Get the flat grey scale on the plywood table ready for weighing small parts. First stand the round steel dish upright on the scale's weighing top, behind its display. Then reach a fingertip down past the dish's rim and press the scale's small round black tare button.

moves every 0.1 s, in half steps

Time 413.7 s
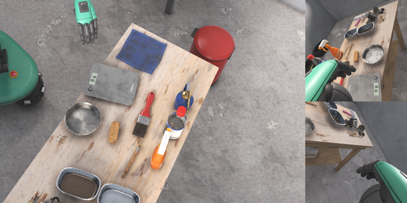C563 R384866455499600500529501404096t515488623i521606624m504606625r487607622l472604602e298817446 L475850493501600501471500596096t515512623i521394624m504394625r487393622l472396602e453858575

Lr500501500
L497506493498500499500t500494501i500506501m500506500r500506500l500504502
L495514485492498497500t500489501i500511501m500512500r500512500l500509504
L489530472485494493500t500489501i500512501m500512500r500512500
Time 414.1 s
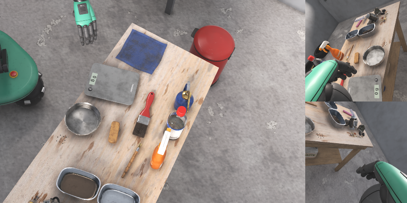C563 R384866455499600500529501404096t515488623i521606624m504606625r487607622l472604602e298817446 L474852490502600497470504595087t515504624i521403626m504402625r487402622l472402605e453860575

L483548456478492491500t500487500i500512500m500512500r500512500
L478560444473490490500t500488500i500511500m500512500r500512500l501505503
L477566436470490488500t500488500i500511500m500512500r500512500l501510503
L477564438468490487500t500487500i500511500m500512500r500512500l501514503
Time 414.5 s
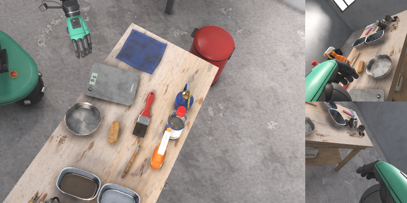C563 R384866455499600500529501404096t515488623i521606624m504606625r487607622l472604602e298817446 L470865477512597477465525590059t515490624i521417626m504416625r488416622l473411609e444870578

L479558447466488486500t500489500i500512500m500512500r500512500l500516501
L480554452465488488500t500490500i500511500m500512500r500511500l500512500
L484550454465490488500t500492500i500505500m500505500r500505500l500504500
L485548455468490487500t500498500i500504500m500504500r500504500l500504500
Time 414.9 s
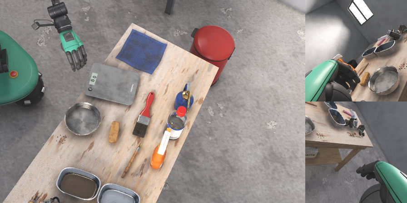C563 R384866455499600500529501404096t515488623i521606624m504606625r487607622l472604602e298817446 L467876466523587456463550578035t515478624i521428626m504428625r488428622l473424609e429882580

L486548458468488487500t500497500
L487552454473490490500t500497499i500504499m500503499
L487562445484494492500t501488498i500507499m500504499
L490566437492498495500t500499500i500499500m499500500
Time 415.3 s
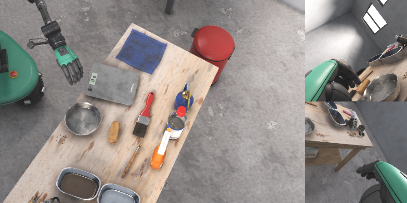C563 R384866455499600500529501404096t515488623i521606624m504606625r487607622l472604602e298817446 L464888454532576444462564567025t516472623i521433625m504431625r488429622l472427609e413892574

L495568436t500502501i500498501m500499501
L500556448
L504540467i500499500
R499498502 L505522484
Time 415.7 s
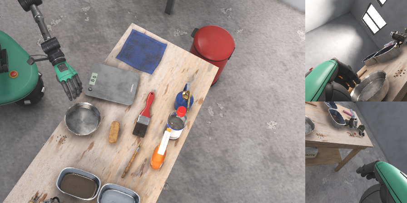C563 R384866455499600500529501404096t515488623i521606624m504606625r487607622l472604602e298817446 L465900444532576443463565566031t515476625i521430626m504430626r488429622l472427609e410896565

L503506495
hold
hold
L503510495t500499500m500501500r500502500l500503500
L507520488t500494498i500503499m500502499
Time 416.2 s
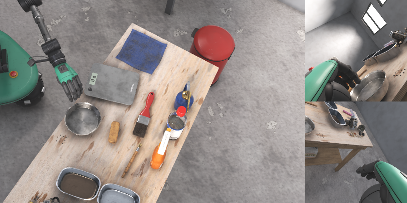C563 R384866456499600500529501404096t515488623i521606624m504606625r487607622l472604602e298817446 L465901444532576443463565566031t515476625i521430625m504430626r488430622l472427609e410896563

L510528480501500503500t500498500i500502500m500502500l500502500
L511534479t500493498i500503499m500502499r500505500l500505500
L510532480t500501500i500500501m500502500r500502500l500502500
L508526484t500497500i500504500m500505500r500505500l500505500
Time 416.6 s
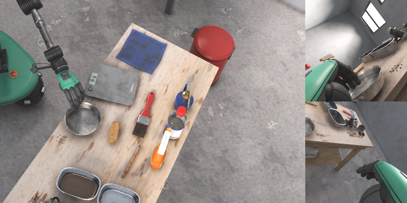C563 R384866455499600500529501404096t515488623i521606624m504606625r487607622l472604602e298817446 L468908439532576444462565566023t515471623i521433625m504432625r488434622l472432609e411897559

L505522489r500504500l500504500
L503522492t500498501i500505500m500505500r500505500l500505500
L504520493t500497500i500504500m500505500r500505500l500505500
L503516495t500497500i500504500m500505500r500505500l500505500
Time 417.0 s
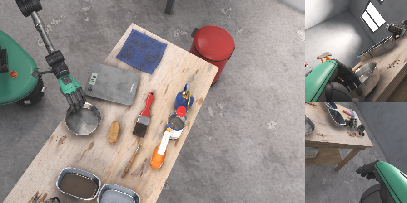C563 R384866455499600500529501404096t515488623i521606624m504606625r487607622l472604602e298817446 L469912437532576444462565566017t515470624i521437625m504438625r488439622l472437609e410897557

L502510497t500496500i500505500m500505500r500505500l500505500
Li500505500m500505500r500505500l500501500
Lt500501500i500505500m500505500r500505500
Li500505500m500505500r500505500
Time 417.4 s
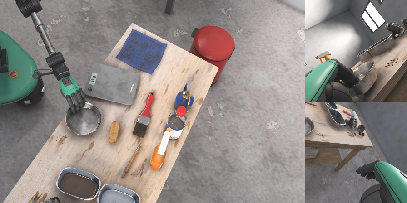C563 R384866455499600500529501404096t515488623i521606624m504606625r487607622l472604602e298817446 L469914437532576444462565566008t516467624i521443625m504444625r488445622l472438610e411897556

Li500505500m500505500r500504500
Li500505500m500504500r500501500
Lt500489498i500505498m500502499r500503499l500502500
Lt502474491i499512495m500506497r501505498
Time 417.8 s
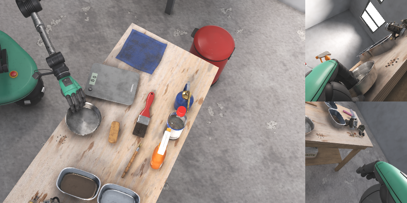C563 R384866455499600500529501404096t515488623i521606624m504606625r487607622l472604602e298817446 L469914437532576444462565566003t515467624i521448625m504449625r487447622l472438610e411897556

Lt504466485i499516492m501508495l500503499
Lt504467483i498518490m501508495r501507497l500504499
Lt504469484i500521489m501509495l500504499
Li502522488m500511494r501507497l500502500
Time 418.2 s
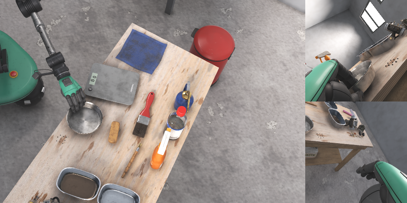C563 R384866455499600501529501404096t515488623i521606624m504606625r487607622l472604602e298817446 L469914437532577444462564567000t517460622i520448625m505450624r487449622l473442609e411897556

Lt502470484l500502500
L501496503
hold
hold
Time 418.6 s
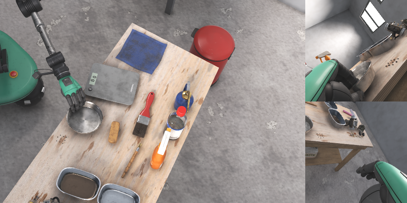C563 R384866455499600500529501404096t515488623i521606624m504606625r487607622l472604602e298817446 L469914437531577444462564567000t518460623i521448625m504451624r488450621l473443609e411897557

hold
L497486501499496497500
L497470501500494493500
L501456503499494490500t500470484m501508495l500501500e487504494
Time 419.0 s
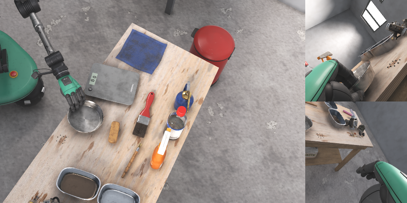C563 R384866455499600501529501404096t515488623i521606624m504606625r487607622l472604602e298817446 L469911437534576445462565566000t518460623i521447625m504452624r488451621l473443609e408898556

L503452507499494490500e499500502
L507456511499494494500e509496508
L508464514e514496511
L504478509t498470484i498523488m498509495r500503499l500501500e509498508
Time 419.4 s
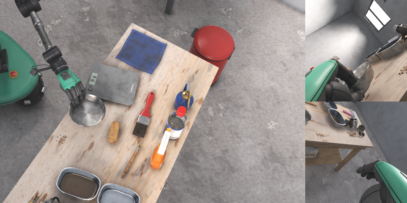C563 R384866455499600500529501404096t515488623i521606624m504606625r487607622l472604602e298817446 L470902439539575446462566565000t519460623i521447625m507452624r488452621l473444609e410897557

L501492503e502500501
Le498500499
Lt497470484r501504498l500501500
L501496503
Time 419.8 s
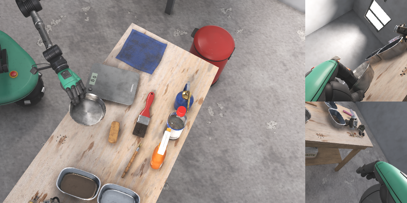C563 R384866455499600500529501404096t515488623i521606624m504606625r487607622l472604602e298817446 L471902439539575446462566565000t519460623i521447625m508452624r488452621l473445609e410897557

L509496513499498497500
L517498525499496497500
L530498542501492498500
L542496557504488498500
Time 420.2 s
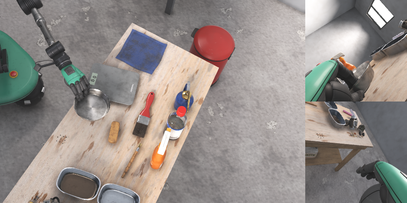C563 R384866455499600501529501404096t515488623i521606624m504606625r487607622l472604602e298817446 L476901446542575449460566564000t519460623i521447625m508452624r488452621l473445609e410897560

L552496568504484498500
L554498572504482498500t496470484m497510494l500501500
L554500572507482497500
L555500570507482497500
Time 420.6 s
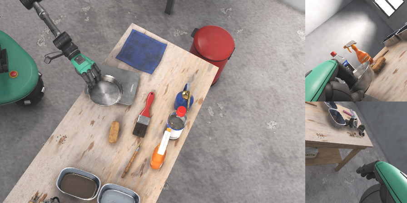C563 R384866455499600501529501404096t515488623i521606624m504606625r487607622l472604602e298817446 L488901462549576458453564561000t519461623i521448625m508452624r488452621l473446609e410895567

L549502564504484498500
L542506557504488498500
L536516548502492497500
L530524538t495470484l500502499
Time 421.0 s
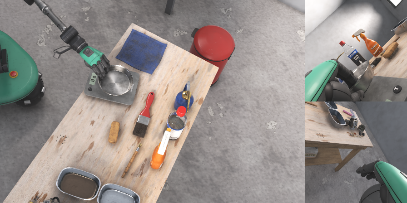C563 R384866455499600501529501404096t515488623i521606624m504606625r487607622l472604602e298817446 L497904474553577463449563558000t519461623i521448625m508452624r488452621l473446609e410894572

L517526525
L509518513
L502516504
L500512500
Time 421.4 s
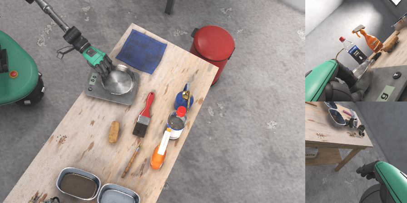C563 R384866455499600500529501404096t515488623i521606624m504606625r487607622l472604602e298817446 L499909476553577463449563558000t519461623i521448625m508452624r488452621l473447608e409893574

Lt494470484m498511493l501500500
hold
hold
Lt494471485m501506497l501500500
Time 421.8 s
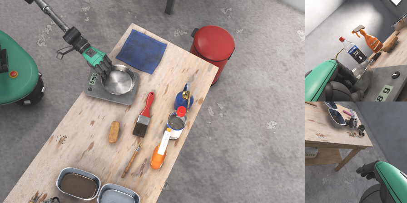C563 R384866455499600500529501404096t515488623i521606624m504606625r487607622l472604602e298817446 L499909476553576463449563558000t518460623i521447625m503453624r488452621l473447609e409894574

L500504500502500501500t496478490i499518492m501504498r500502499
Lt498492497i500506497m501501499r500501500
Lt500501500i501500500m500500499r500499500l499500500
L502502501t500502500i501499500m500499500l499499500
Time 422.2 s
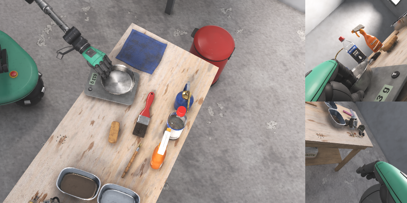C563 R384866456499600500529501404096t515488623i521606624m504606625r487607622l472604602e298817446 L499909476553577464449563559000t519461623i521445626m503451624r488451621l474447609e409893574

Lt500502500i500499500m499499500r500498500l499497500
Lt499503500i500499499m499498499r500498500l500497500
Lt499507500i500495499m499492500r500492500l500493500
Lt497510501i500493499m500489501l500492500
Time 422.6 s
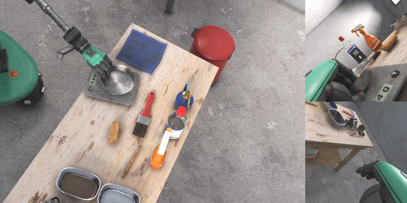C563 R384866455499600500529501404096t515488623i521606624m504606625r487607622l472604602e298817446 L499910476553577464449563559007t518466623i521442625m502446624r488446621l473441609e409893574

Lt497507501i500493499r500493500l499493500
Lt498502501i500497500m501494501r500493500
Lt498505502i500496501m501494501r500491500l500495501
L498490503t498509502i500495501m501492500r500490500l500493501
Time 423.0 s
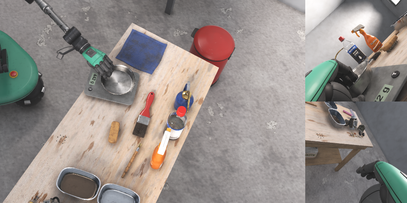C563 R384866455499600500529501404096t515488623i521606624m504606625r487607622l472604602e298817446 L499909476553577464449563559018t516470624i521435625m503437625r488437621l473434609e409893574

L496480507t498510501m501494500
L495472508
L492466509t500500499
L487458513t501497500
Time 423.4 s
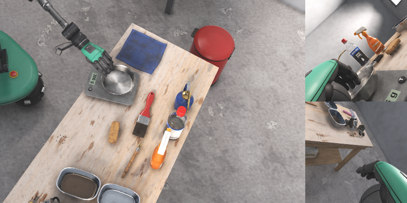C563 R384866455499600500529501404096t515488623i521606624m504606625r487607622l472604602e298817446 L497903478553577464449563559030t514477624i521432625m504432625r488431621l473429610e410892577

L484452514
L478460498506502506500
L473474479512504510500
L470486458519506514500
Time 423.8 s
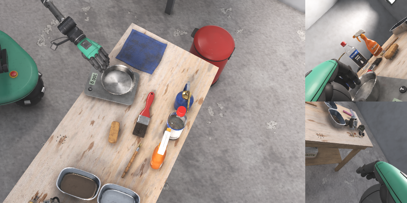C563 R384866456499600500529501404096t515488623i521606624m504606625r487607622l472604602e298817446 L492896476548582468447556563028t515475625i521432625m504432625r488431621l473429610e413891578

L467496447523508519500
L467500447523508519500
L470502450520508517500
L477500462516506512500e541488464
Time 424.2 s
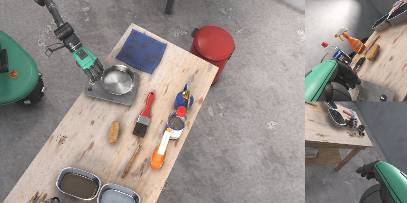C563 R384866455499600500529501404096t515488623i521606624m504606625r487607622l472604602e298817446 L485897465535591480444538574028t515475625i521432625m504432625r488431621l473429610e425889569

L486500477509504508500
L493500489504502505500
hold
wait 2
Lt504498500i500496501m500499500
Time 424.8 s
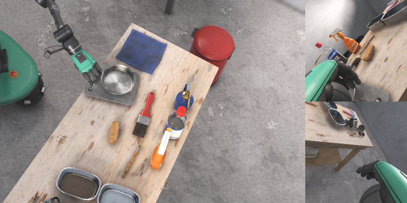C563 R384866455499600500529501404096t515488623i521606624m504606625r487607622l472604602e298817447 L484897463532593483444534575028t515475625i521432625m504432625r488431621l473429610e428888566

Lt528485497i501477500m500487504r499495502l500499500
Lt547466485i503452492m500460503r498477503l496489499
Lt547448469i505441480m500430488r496446493l493475496
Lt522440457i504451476m500433477r496434478l489458484
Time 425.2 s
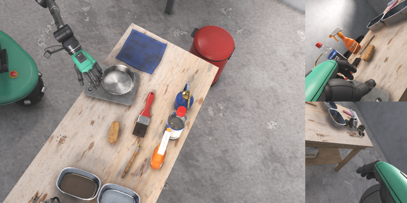C563 R384866455499600500529501404096t515488623i521606624m504606625r487607622l472604602e298817447 L484897463532593482444534575041t561446613i523388620m504393629r486407624l469419609e428888566

Lt497450461i503470479m500458478r497452478l492463481
Lt486470476m500484487r499478484l495474481
Lt491489492i499499499m500497497
Lt496505505i494523518m500522514r500508506l499497497
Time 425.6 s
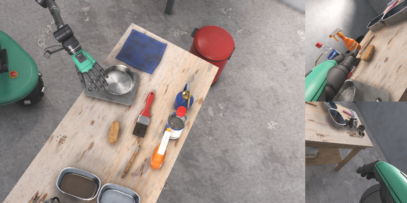C563 R384866455499600500529501404096t515488623i521606624m504606625r487607622l472604602e298817447 L484897463532593482444534575027t559397574i526359600m504351607r483360602l461380588e428888566

Lt495521512i490555529m500569517r502546519l502521513
Lt483535513i493580522m501598485r505588500l510562512
Lt469543503i497572507m502580456r507588463l515578483
Lt465542497i501543498r506555450l513558461
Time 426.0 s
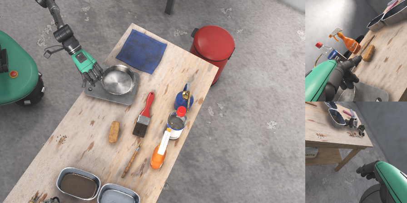C563 R384866455499600500529501404096t515488623i521606624m504606625r487607622l472604602e298817447 L484897463532593482444534575000t557411586i516435628m505448601r487444606l469438600e428888566

Lt468542496i500515497l508523462
Lt470542492i499507498l504503481
Lt471542491i499508498m500500495r500500494l501500493
L500506500t472542490i499508498r500499495l501500497
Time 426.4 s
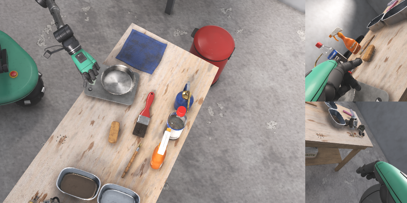C563 R384866455499600500529501404096t515488623i521606624m504606625r487607622l472604602e298817447 L484897463532593482444534575000t552413590i516443627m506456578r490461570l478461561e428888566

L500520500t474541490i498508498m500500498
L500538500t484542485m500500499
L502552501t494534493
L500552500t496514499i496497501
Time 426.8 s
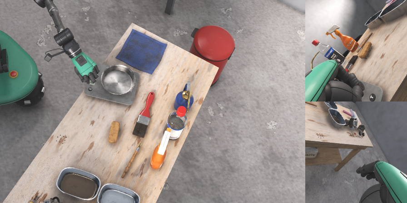C563 R384866455499600500529501404096t515488623i521606624m504606625r487607622l472604602e298817447 L484904463532593482444534576000t532444581i519461621m506456575r490460566l478461560e426889567

L500538500t496511500i495493502
L497526501t496511501
L499520502t496512501i494489503
L500516500t496512502i494488503
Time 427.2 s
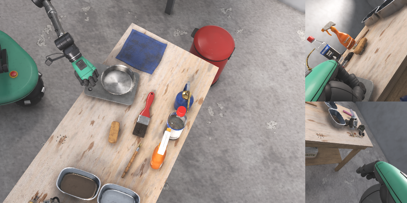C563 R384866455499600500529501404096t515488623i521606624m504606625r487607622l472604602e298817447 L484911464532593482444534576000t532447581i519464619m506456574r490460566l478461560e423890567

L500514500t495509502i494489502
L500512500t496505500i495493501
L500510500t497502499i496493504
L500502500t497501498
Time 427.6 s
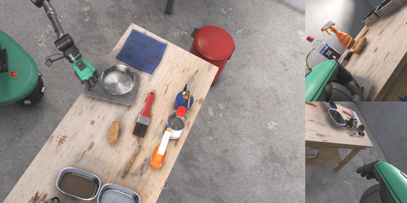C563 R384866456499600500529501404096t515488623i521606624m504606625r487607622l472604602e298817447 L484912463533593482444534575000t526457582i518453622m506456574r490460566l478461560e423891567

L502492501i497497502
L503470499501500498500t498499499i499499500
L502446501t498499500i499502499
L499430506i500503499
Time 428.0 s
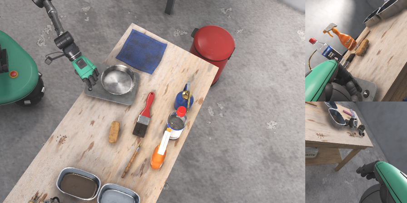C563 R384866455499600501529501404096t515488623i521606624m504606625r487607622l472604602e298817447 L484906463533593483444534576000t523457581i517449625m506456574r490460566l478461560e425890567

L495428516i500502499
L492432528t499500500i500504499
L488438542
L490450543t499499499i500503499
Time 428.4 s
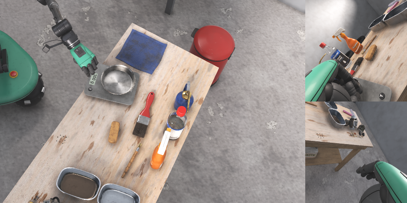C563 R384866455499600501529501404096t515488623i521606624m504606625r487607622l472604602e298817447 L482892469533593482444534575000t522456581i517453624m506456574r490460566l478461560e427888570

L491466532i500499500
L496482518
Li500498501
Li500501500
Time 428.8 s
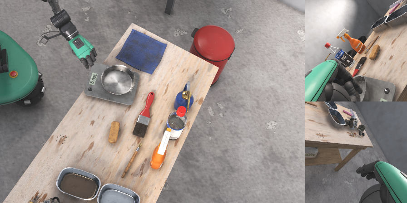C563 R384866455499600500529501404096t515488623i521606624m504606625r487607622l472604602e298817447 L481887474533593482444534576000t521456580i517452624m506456574r490460566l478461560e427887573

Li500501500
hold
Li500499500
hold
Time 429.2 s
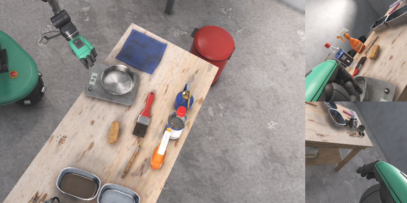C563 R384866455499600500529501404096t515488623i521606624m504606625r487607622l472604602e298817447 L481887474533593483444534576000t521456580i517453624m506456574r490460566l478461560e427887573

hold
hold
Lt500500503i499495502m500500501
Lt499502517i499486504m500499510r500501505l500501501
Lt497518538i499462504m499487533r499498526l501503514
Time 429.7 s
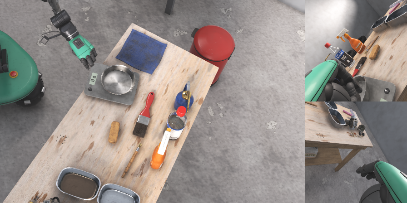C563 R384866455499600500529501404096t515488623i521606624m504606625r487607622l472604602e298817447 L481887474533593483444534576000t521456589i517446626m506456580r490460569l478462560e427887573

Lt495546541i502453502m498457548r498472551l499490538
Lt495550527i503458498m498443539r497443550l494458547
Lt497538508i502475497m499449518r499442530l493437530
Lt499519498i503486497m500477504r499457506l496444506
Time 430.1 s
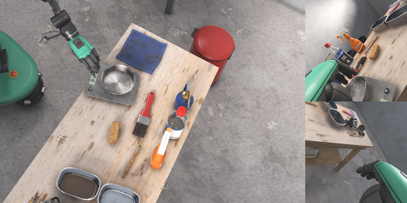C563 R384866455499600500529501404096t515488623i521606624m504606625r487607622l472604602e298817447 L481887474533593483444534576091t515506625i519401626m504399626r488407624l472415609e427887573

Lt500509498i502492498m500490500r500482498
Lr500491498l500489495
Lm500497499l500496498
hold
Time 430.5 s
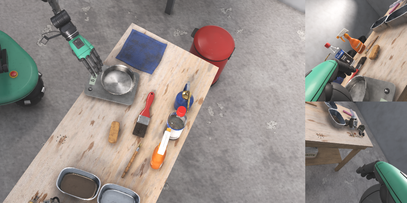C563 R384866455499600500529501404096t515488623i521606624m504606625r487607622l472604602e298817447 L481887474533593483444534576096t515512623i521396625m504394626r488394621l472396603e427887573

hold
hold
hold
hold
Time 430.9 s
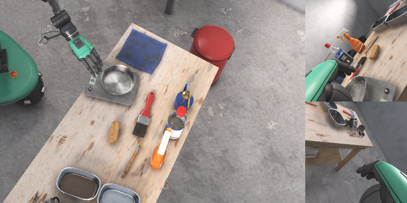C563 R384866455499600500529501404096t515488623i521606624m504606625r487607622l472604602e298817447 L481887474533593483444534576096t515513623i521396625m504394625r488393621l472396602e427887573

hold
hold
hold
hold
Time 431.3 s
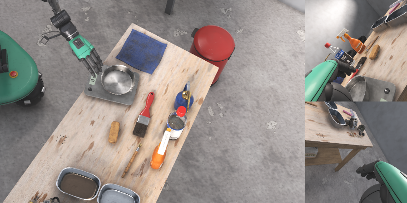C563 R384866455499600500529501404096t515488623i521606624m504606625r487607622l472604602e298817447 L481887474533593483444534576096t515513623i521396625m504394625r488393621l472396602e427887573

done
